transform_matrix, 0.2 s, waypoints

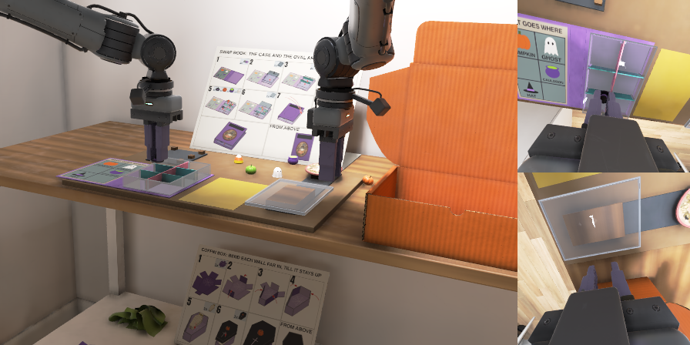R 183 -260 87, 0 0 -100, 100 0 0, 28. L 165 107 75, 0 0 -100, 0 -100 0, 13. Base. Camera -810 -559 376, 88 39 -28, 42 -91 3
right matrix: -0.005 1.000 0.002 0.183 1.000 0.005 -0.001 -0.260 -0.001 0.002 -1.000 0.087; gripper: 0.028
left matrix: 1.000 0.004 0.004 0.165 0.004 -1.000 0.002 0.107 0.004 -0.002 -1.000 0.075; gripper: 0.013
base: 0.000 0.000 0.000

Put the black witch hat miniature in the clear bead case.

right matrix: -0.004 1.000 0.003 0.183 1.000 0.004 -0.002 -0.261 -0.002 0.003 -1.000 0.087
left matrix: 1.000 0.004 0.003 0.135 0.004 -1.000 0.000 0.116 0.003 0.000 -1.000 0.069; gripper: 0.010
